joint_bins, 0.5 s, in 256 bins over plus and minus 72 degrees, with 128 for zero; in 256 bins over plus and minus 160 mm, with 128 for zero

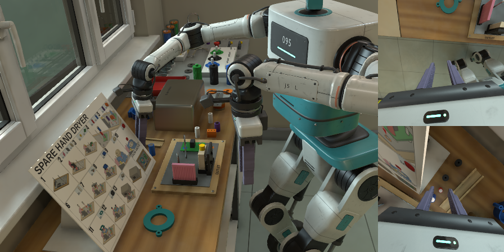R joints 78 37 -85 80 -106 79 -136, 582 -220 55, 17 0 -98, 0 -100 0, 46. L joints 113 60 -104 116 103 -91 39, 399 271 198, 0 0 -100, -26 -97 0, 40. Torso joints 314. Base. Camera 712 955 764, -22 -84 -50, -95 30 -8

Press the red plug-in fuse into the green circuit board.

124 126 126 125 126 123 128 91 128 128 128 128 128 128 128 80 128 128 128 128
